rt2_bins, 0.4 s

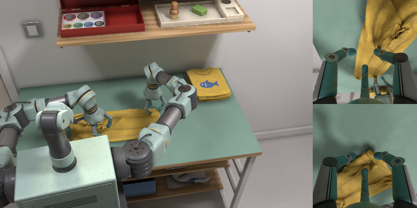R 574 -404 813, 0 0 -100, -98 -18 0, 50, tips 0 -33 147, 29 16 147, -29 16 147. L 441 -124 875, 9 -18 -98, 80 59 -4, 50, tips 0 33 146, 29 -16 146, -28 -16 146. Base. Camera -563 -117 1993, 69 -19 -70, -25 -97 1

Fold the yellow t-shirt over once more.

0 128 128 127 128 128 128 165 128 128 128 128 128 128 128 128 128 127 128 128 128 129 133 166 128 128 128 128 128 128 128 128 128 128 128 128
